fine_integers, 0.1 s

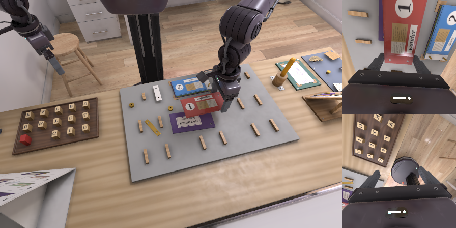R 349 -284 184, 0 0 -100, -76 -65 0, 110. L 464 299 83, 1 0 -100, -98 -21 -1, 81. Base. Camera 871 122 629, -54 0 -84, 3 100 -2
34897,-28400,18366,28469,-13219,-60,11000,46354,29910,8328,-24445,19652,-83,8132,0,0,0

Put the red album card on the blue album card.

34938,-28442,18367,28470,-13218,-69,11000,40048,28447,8969,-24503,19696,37,7644,-11,5,-1
